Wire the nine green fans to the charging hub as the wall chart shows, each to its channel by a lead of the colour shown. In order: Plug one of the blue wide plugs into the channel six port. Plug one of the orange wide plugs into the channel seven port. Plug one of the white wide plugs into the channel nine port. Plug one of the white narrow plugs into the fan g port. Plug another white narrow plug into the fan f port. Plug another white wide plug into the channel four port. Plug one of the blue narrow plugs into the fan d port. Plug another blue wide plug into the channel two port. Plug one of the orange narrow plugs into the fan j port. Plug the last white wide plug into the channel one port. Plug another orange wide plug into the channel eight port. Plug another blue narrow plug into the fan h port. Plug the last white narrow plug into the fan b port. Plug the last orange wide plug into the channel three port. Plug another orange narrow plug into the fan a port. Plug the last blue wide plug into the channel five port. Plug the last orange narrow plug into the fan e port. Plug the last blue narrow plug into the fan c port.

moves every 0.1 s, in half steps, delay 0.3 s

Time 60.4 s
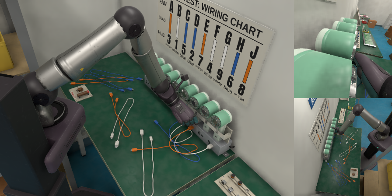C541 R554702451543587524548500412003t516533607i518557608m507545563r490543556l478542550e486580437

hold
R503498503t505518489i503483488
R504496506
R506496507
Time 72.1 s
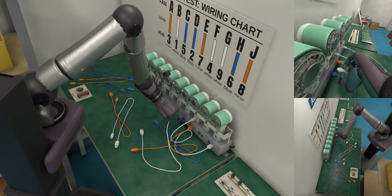C541 R538702460543586525554498416002t517534606i518557608m507545562r490543556l478542551e486579437

R518498509
R510498506
R505498504500504500500
R501496503500508500500
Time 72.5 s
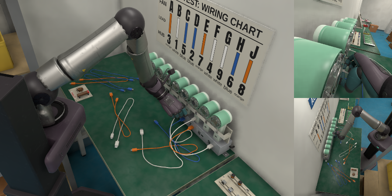C541 R544703464545586522553494416002t517534606i518557608m507545562r490543556l478542551e486582440

R501496503502510501500
R503496503502510501500t501508496i502490494
R504496502502512501500t502510495i503488493
R504496502500512500500t502512494i503487492
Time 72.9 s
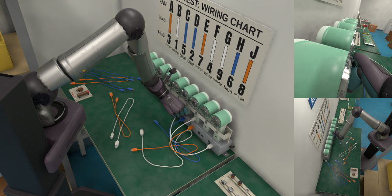C541 R545703464545587521551494414003t517534606i518557608m507545562r490543556l478542551e487583440

Rt503513493i501485491
Rt504515492i498484489
Rt504516491i503483488
hold
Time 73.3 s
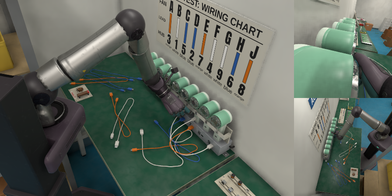C541 R546702464546587519546495411002t516534606i521557608m507545562r490543556l478542551e487584441

hold
R503498499
R506498502
R507498503
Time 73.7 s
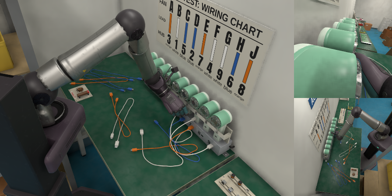C541 R546702465547587518545495411002t517534606i518557608m507545562r490543556l478542551e487584441

R509498504
R509496506
R510496506
R512496507
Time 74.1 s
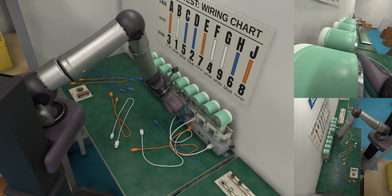C541 R546702465547587518545494411002t516534606i518557608m507545562r490543556l478542551e487584441

R512496507
hold
R510496506
hold
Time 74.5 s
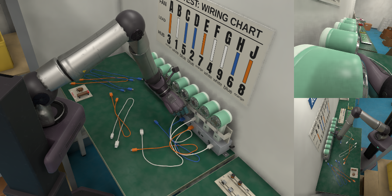C541 R546702465546587518545494411002t516535605i518558609m507545562r490543556l478542551e487585441

hold
Rt506515493
R507494505
R509494506
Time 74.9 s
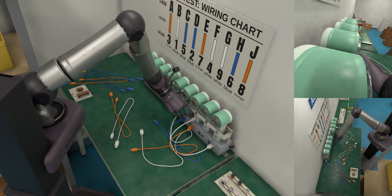C541 R547702465546587518545495411002t516535605i518558608m507545562r490543556l478542551e487585441

R510494506
hold
R510496506
Rt502517490i504482488
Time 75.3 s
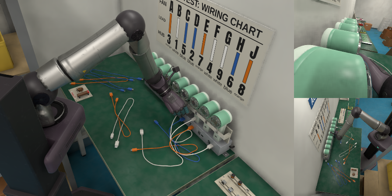C541 R547702465546587518545495411002t517535606i518557608m507545562r490543556l478542551e487585441

R509496506501500498500
hold
hold
hold
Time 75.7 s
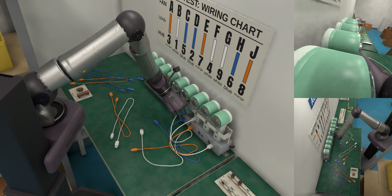C541 R547702466546587518545495411002t517535606i518558609m507545562r490543556l478542551e487585441

R502496501
R498496499e503498493
hold
R497496501
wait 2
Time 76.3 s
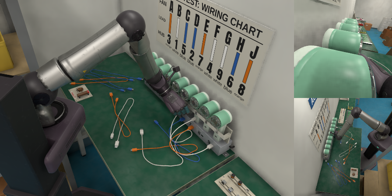C541 R547702466547586518545495411002t516535605i518558609m507545562r490543556l478542551e487585441

R498496499
R502496496
hold
hold
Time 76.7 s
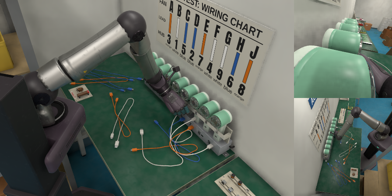C541 R547702466547586518545495411002t516535606i518558609m507545562r490543556l478542551e488585441

R495496491
R486496488
R475496481500498500500
R465498475500496500500
R453498468500492500500t502518489i504481487
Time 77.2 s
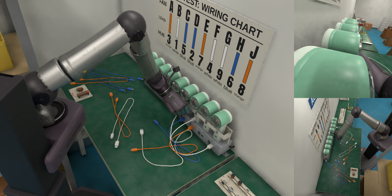C541 R547702466547586519545495411002t517535606i518557609m507545562r490543556l478542551e488585440

R449500466500488500500t502516491i504483489
R452502470498486499500t502512494i503487492
R457504474498488499500t501509496i502490494
R468502483
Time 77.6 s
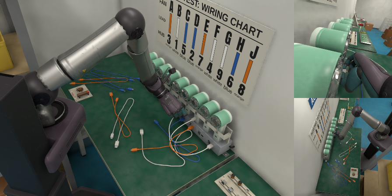C541 R542702462547586520547495412002t517534606i518557609m507545562r490543556l478542551e487582440

R482500491500496500500
hold
hold
hold
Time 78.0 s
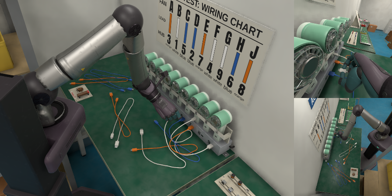C541 R536703458545586522553494415002t517534606i518557609m507545562r490543556l478542551e485580439

R514498508504506502500
R529500518505512504500
R543500526509518506500
R546500530509518506500
R541500525507514503500
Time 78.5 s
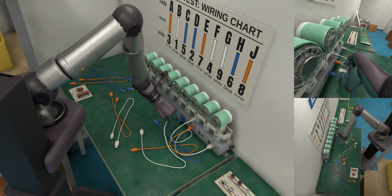C541 R536703459545586522552495415002t517534606i518557609m507545562r490543556l478542551e485580439

R531500519
R519498512
R510498506
R505496504500498500500
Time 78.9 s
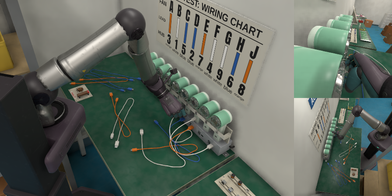C541 R544703464545587522544500410002t517534606i518557609m507545562r490543556l478542551e487582439

R503496503500496500500
R502496501502494501500
R504494502502494501500
R504494502502494501500t502511495i502488494
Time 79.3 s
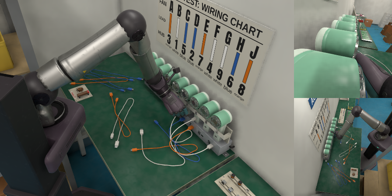C541 R546703465545587522544500410002t517534606i518557609m507545562r490543556l478542551e488584439

R503494503500494500500t503512494i503487492
Rt503514493i503485491
Rt503516491i503484489
Rt503517490i504482488
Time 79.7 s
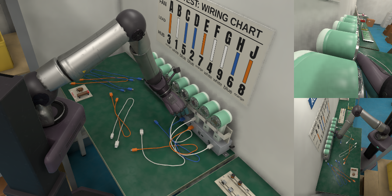C541 R546702465544587524547501412002t516534606i518557609m507545562r490543556l478542551e487583438

Rt504518489i504481487
Rt503518490
hold
hold
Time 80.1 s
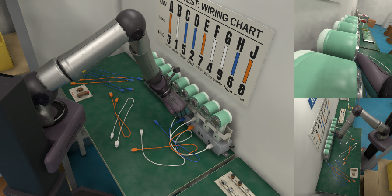C541 R546702465543587524548501412002t516535606i519557609m507545562r490543556l478542551e487583438

R503498503
R504498506
R506498507
R508496507
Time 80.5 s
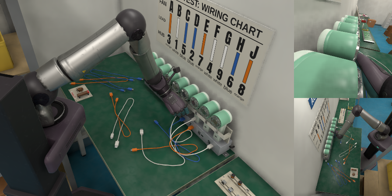C541 R547702465543587524548501412002t516535606i518557609m507545562r490543556l478542551e487583438

R509496510
R509496510
R511498511
R513498512
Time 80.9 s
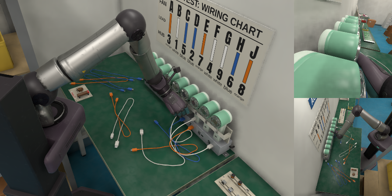C541 R547702466543587524548501412001t515535606i518557609m507545562r490543556l478542551e487583438

hold
hold
hold
hold
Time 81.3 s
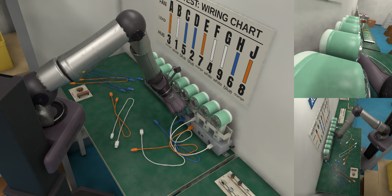C541 R548702466543587524548501412001t514535605i518557609m507545562r490543556l478542551e488583438

R510494508
hold
R511494511
hold
R513494512
hold
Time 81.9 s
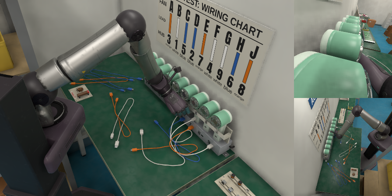C541 R548702466543587524548501412001t514535605i518557609m507545562r490543556l478542551e488583438

R513494512501498498500
hold
hold
hold
R500494504
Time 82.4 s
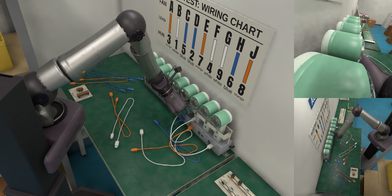C541 R548702466543587524548501412001t513536605i518557610m507545562r490543556l478542551e488584438

R496494500
Rt506511495i503487491m500499503r500499502l500499501
Rt505501500i501499496m500498507r500499504l501499503
Rt503493502i499509498m499500508r500498508l501498507
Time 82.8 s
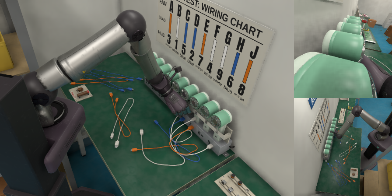C541 R548702466544587525548501412001t513535605i518557610m507545562r490543556l478542551e488584438

Rt502492501i499510498m499500509r500499505l500499505
Rt501492501i499510499l500499503
Rt501493501i499504500r500500502l500500502
Rt501496500i500500501
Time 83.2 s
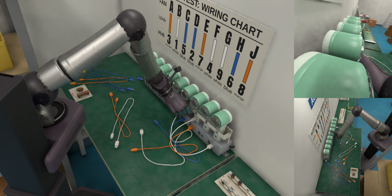C541 R548702467544586525548501412006t517532607i518562607m506544569r490541561l479540555e488583438

R497496497t501497500r500500502
R487486490t500500499r500500502l500500502
R473472482t500502500
R447460466
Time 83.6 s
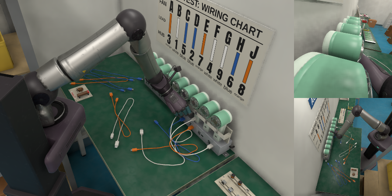C541 R548702467544586525548501412017t517525607i517568608m506544574r490541564l478539558e487583438

R423458451499494502500t499500500i500501500e471438471
R397474439498476504500e469436466
R378498433496456505500t500499500e476448464
R372526433493434508500e494472463
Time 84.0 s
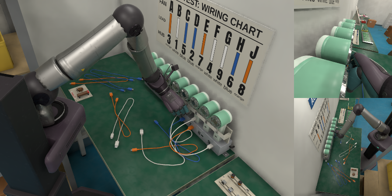C541 R543697464544586525548501412015t518526607i517567608m506544574r490541566l478539560e486579437

R370544438490418509500e515498458
R378554448487408510500e532520453
R385556460488404508500e543538446
R390556464489404506500
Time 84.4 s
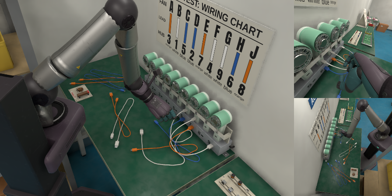C541 R524698454534588532569500428016t517525607i517568608m506544574r490541566l478539560e481570431

R391554464490408504500
R404544470490422503500
R424534475493440501500
R452520485496464500500
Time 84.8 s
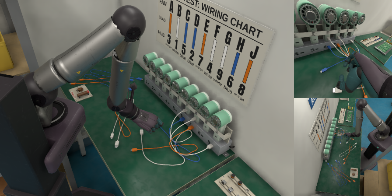C541 R505707447511592537596499472016t517525607i517568608m506544574r490541566l478539560e487575424

hold
hold
R496500498500498500500
hold
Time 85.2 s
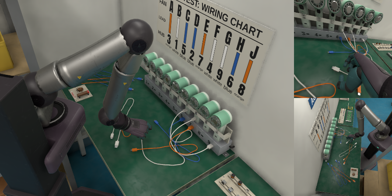C541 R493713443499594534600500504016t517525607i517568608m506544574r490541566l478539560e493582419

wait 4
R502500501
hold
hold
hold
